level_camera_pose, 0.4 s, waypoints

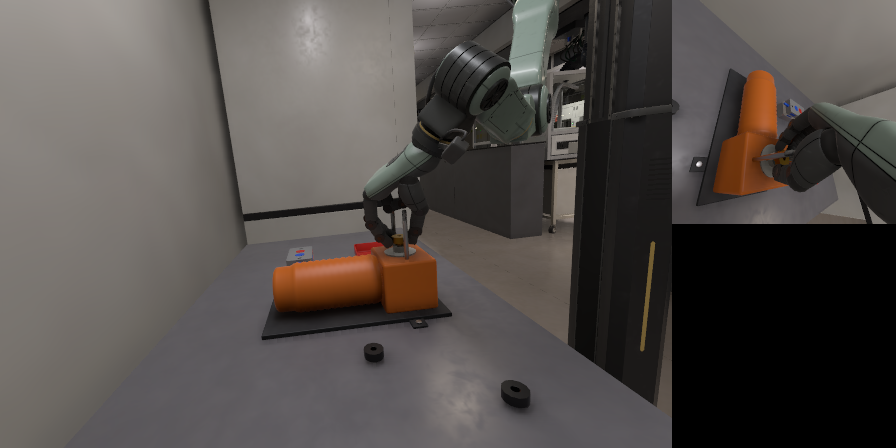R 101 133 522, 16 94 30, -88 0 48, 20, tips 18 37 148, 31 76 149, 8 76 149, -13 49 71. Camera 260, -2 19 98, 100 10 0
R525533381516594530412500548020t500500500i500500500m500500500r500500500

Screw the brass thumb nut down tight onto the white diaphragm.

R525533381502594534400500507022t501499500i500502500m500501500r500499502
